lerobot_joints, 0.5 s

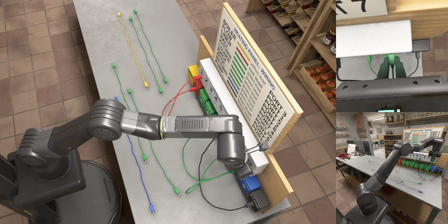R joints 27 57 22 10 81 -26, 743 -371 225, 39 0 -92, -1 -100 -1, 13. Torso joints 409. Base. Camera 377 -622 1178, 18 49 -85, 94 -35 0
{"j1.pos": 26.6, "j2.pos": 56.6, "j3.pos": 21.6, "j4.pos": 10.3, "j5.pos": 80.9, "j6.pos": -25.7, "grip.pos": 12, "t1.pos": 408.6, "forward.pos": 0.0, "left.pos": 0.0, "turn_left.pos": 0.0}

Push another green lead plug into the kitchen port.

{"j1.pos": 26.7, "j2.pos": 56.1, "j3.pos": 22.5, "j4.pos": 10.5, "j5.pos": 79.8, "j6.pos": -25.9, "grip.pos": 23, "t1.pos": 408.6, "forward.pos": 0.1, "left.pos": 0.0, "turn_left.pos": 0.0}
